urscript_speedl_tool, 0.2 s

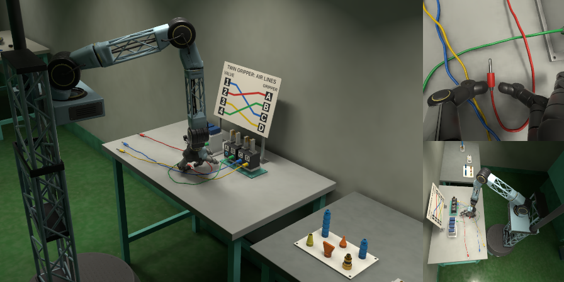R -99 1105 2135, -14 86 50, 87 -13 47, 18, tips 0 -22 158, 30 125 157, 0 19 160, -30 125 157. Base. Camera 1116, 0 41 91, 100 0 0

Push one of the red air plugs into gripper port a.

speedl(in_tool([-0.004, 0.001, -0.002, 0.00, 0.00, 0.00]), a=5)
rq_move(224)
set_thumb([0.000, 0.000, 0.000])
set_index([0.000, 0.000, 0.000])
set_middle([0.000, 0.000, 0.000])
set_ring([0.000, 0.000, 0.000])
set_base([0.000, 0.000, 0.00])
